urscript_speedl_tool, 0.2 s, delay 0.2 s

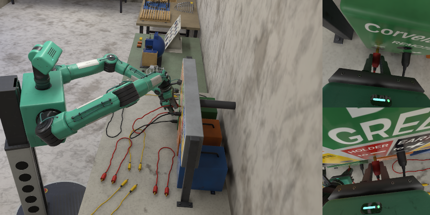R 152 1031 1493, 49 87 -2, -5 0 -100, 22. L 159 1237 1702, 47 88 -2, -4 1 -100, 22. Base. Camera 1287, 4 58 82, 100 -7 0

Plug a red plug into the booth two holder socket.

speedl(in_tool([0.006, 0.002, 0.002, 0.00, 0.00, 0.00]), a=5) # right
rq_move(255) # right
speedl(in_tool([0.000, 0.000, 0.003, 0.00, 0.00, 0.00]), a=5) # left
rq_move(255) # left
set_base([0.000, 0.000, 0.00])
